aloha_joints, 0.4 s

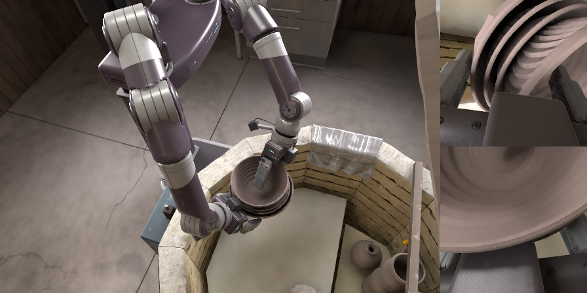R joints 51 55 50 51 44 53 -147, 386 -392 593, 25 56 -79, 88 -46 -5, 94. L joints -43 80 8 39 38 46 -1, 431 -293 645, -16 -46 -88, -29 -83 48, 94. Torso joints 820. Camera 540 -718 1429, -29 50 -81, 93 36 -11
[-0.752, 1.399, 0.145, 0.681, 0.656, 0.806, -0.020, 1.00, 0.883, 0.955, 0.866, 0.883, 0.760, 0.926, -2.574, 1.00, 0.820]

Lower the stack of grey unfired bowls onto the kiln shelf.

[-0.752, 1.389, 0.155, 0.681, 0.683, 0.808, -0.041, 1.00, 0.881, 0.940, 0.877, 0.890, 0.770, 0.932, -2.578, 1.00, 0.776]
